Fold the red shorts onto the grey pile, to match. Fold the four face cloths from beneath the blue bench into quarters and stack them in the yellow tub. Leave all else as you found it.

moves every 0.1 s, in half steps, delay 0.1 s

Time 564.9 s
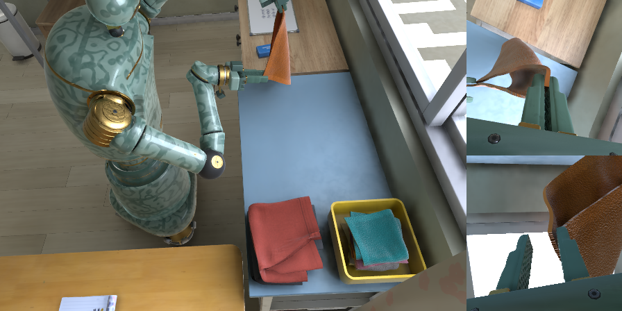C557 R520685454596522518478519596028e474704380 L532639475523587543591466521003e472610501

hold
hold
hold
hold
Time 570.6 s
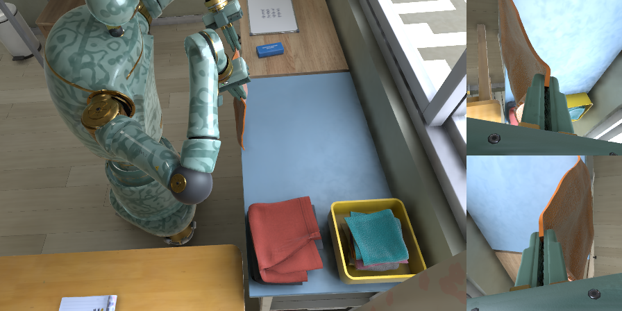C557 R500661408535591523407537496003e473648334 L498662459536586465593463504003e471636546

hold
hold
hold
hold
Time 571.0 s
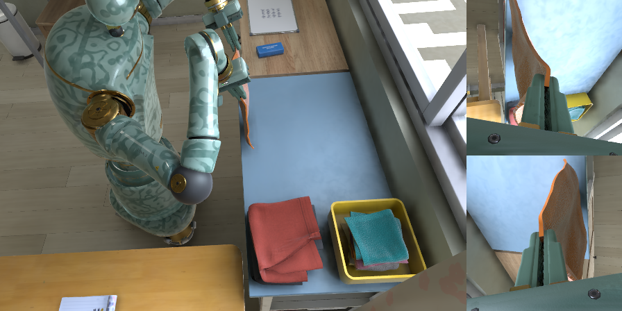C557 R500661408535591523407537496003e473648334 L498662459536586465593463504003e471636546

hold
hold
hold
hold
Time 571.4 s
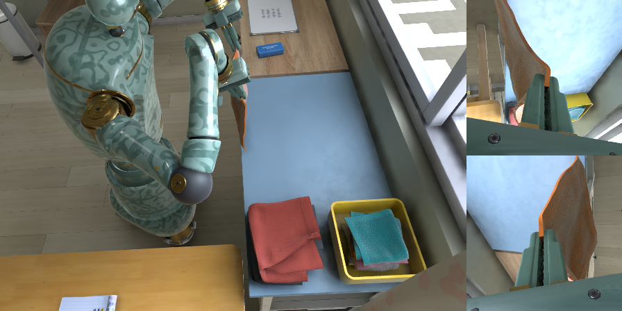C557 R500661408535591523407537496003e473648334 L498662459536586465593463504003e471636546

hold
hold
hold
hold
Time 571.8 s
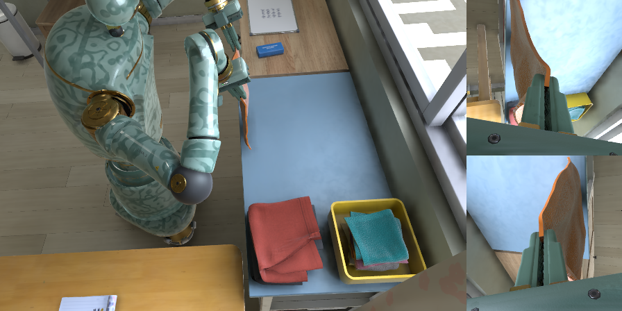C557 R500661408535591523407537496003e473648334 L498662459536586465593463504003e471636546

hold
hold
hold
hold
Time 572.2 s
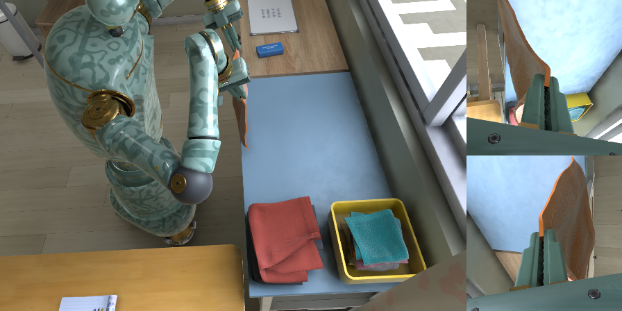C557 R500661408535591523407537496003e473648334 L498662459536586465593463504003e471636546

hold
hold
hold
hold
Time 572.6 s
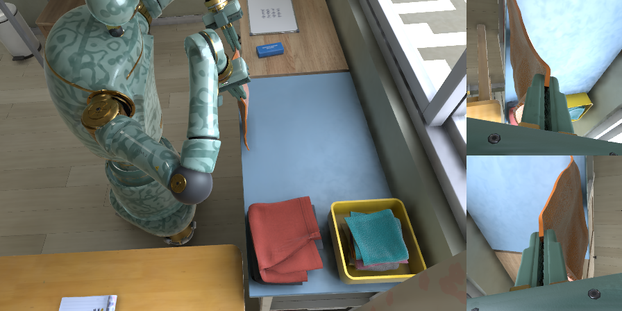C557 R500661408535591523407537496003e473648334 L498662459536586465593463504003e471636546

hold
hold
hold
hold
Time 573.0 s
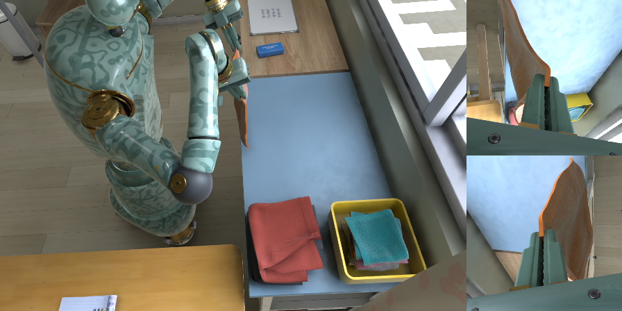C557 R500661408535591523407537496003e473648334 L498662459536586465593463504003e471636546

hold
hold
hold
hold
